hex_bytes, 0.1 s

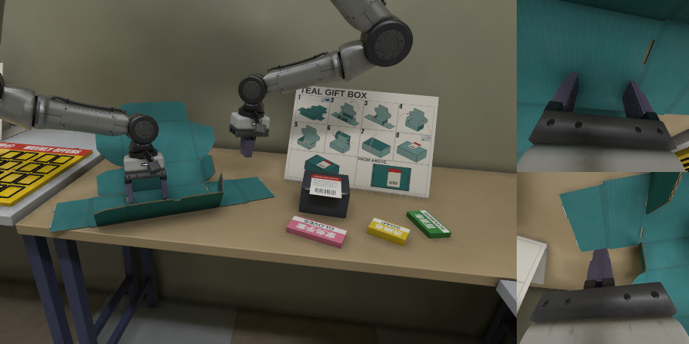R -16 343 877, -8 100 -3, -90 -9 -43, 0. L -269 439 780, 6 98 -16, -94 0 -34, 72. Base. Camera 457, 2 42 91, 100 -5 0

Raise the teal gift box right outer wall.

83071A88A83280C872FFD8008008008008008003C0800800800
